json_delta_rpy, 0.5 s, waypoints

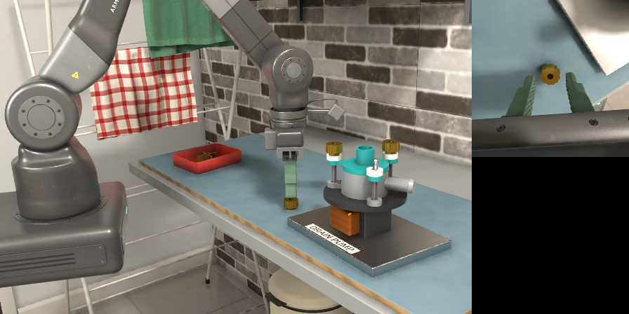R 488 -38 57, 0 0 -100, -24 -97 0, 38. Camera 257 -953 408, 13 95 -29, 99 -16 -6

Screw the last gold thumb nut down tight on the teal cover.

{"arm": {"position": {"x": -0.5, "y": 0.3, "z": -28.5}, "rotation": {"roll": -0.1, "pitch": -0.2, "yaw": 0.2}}}
